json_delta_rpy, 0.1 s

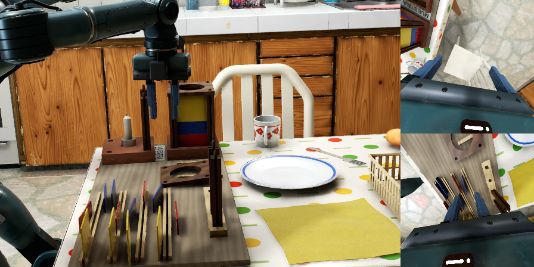R 495 -231 208, 0 0 -100, 98 -19 0, 33. L 486 371 279, 1 0 -100, -26 97 0, 110. Base. Camera 515 -1469 532, 4 96 -29, 100 -5 -3

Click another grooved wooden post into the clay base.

{"right": {"position": {"x": 18.0, "y": -21.3, "z": 0.2}, "rotation": {"roll": 0.0, "pitch": -0.2, "yaw": 2.4}}}
